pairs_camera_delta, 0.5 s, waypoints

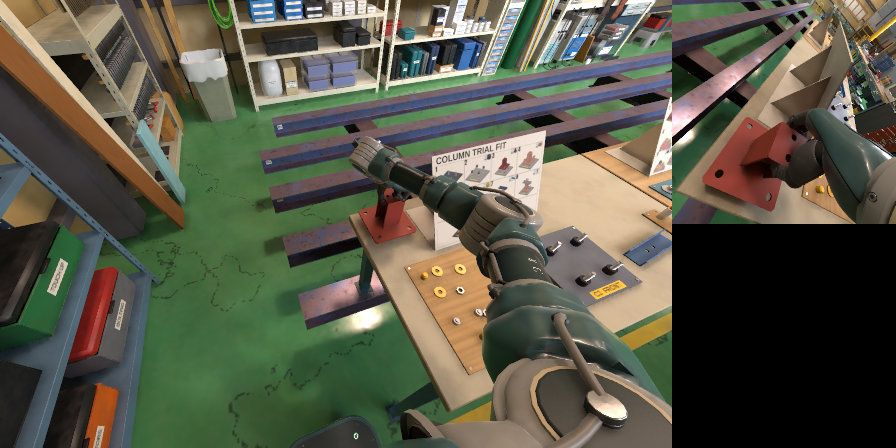R 171 -74 803, 1 65 76, 94 -26 21, 27, tips 16 24 123, 24 71 124, 7 61 123, -10 41 56, -22 42 51. Base. Head -20 49. Camera 1557, 0 -65 -76

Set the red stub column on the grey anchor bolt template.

position x=+0 y=-6 z=-5 rotation rx=+0.0 ry=+0.1 rz=+0.0 grip=-15 thumb thumb_x=+3 thumb_y=+31 thumb_z=-10 index index_x=-2 index_y=-14 index_z=-3 middle middle_x=-1 middle_y=-13 middle_z=-5 ring ring_x=-1 ring_y=+2 ring_z=-1 little little_x=+0 little_y=+0 little_z=+0 | base forward=+0 left=+0 turn_left=+0.0
